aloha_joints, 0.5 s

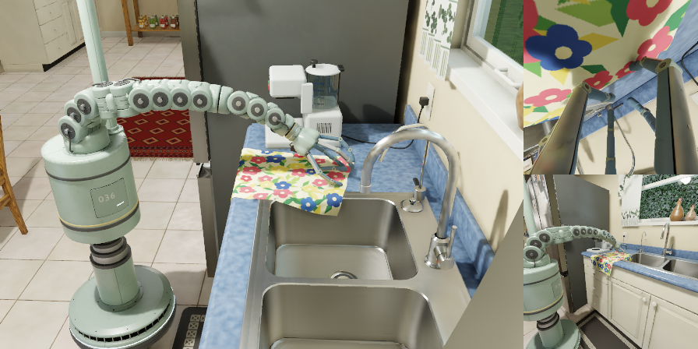R joints -25 27 -11 5 -14 9 21, 713 567 956, 65 48 -59, 47 35 81, 46, tips 0 5 186, 61 -20 191, 24 33 191, -24 33 192, -61 -20 192. Torso joints 112. Camera 1551 -505 1707, -66 56 -49, 66 75 -2
[-0.440, 0.474, -0.192, 0.080, -0.241, 0.159, 0.365, 0.25, 0.000, 0.005, 0.186, 0.061, -0.020, 0.191, 0.024, 0.033, 0.191, -0.024, 0.033, 0.192, -0.061, -0.020, 0.192, 0.112]

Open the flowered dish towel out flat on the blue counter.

[-0.441, 0.452, -0.190, 0.087, -0.175, 0.170, 0.413, 0.35, 0.000, -0.037, 0.192, 0.032, -0.010, 0.190, 0.025, 0.034, 0.191, -0.024, 0.034, 0.192, -0.030, -0.010, 0.190, 0.112]
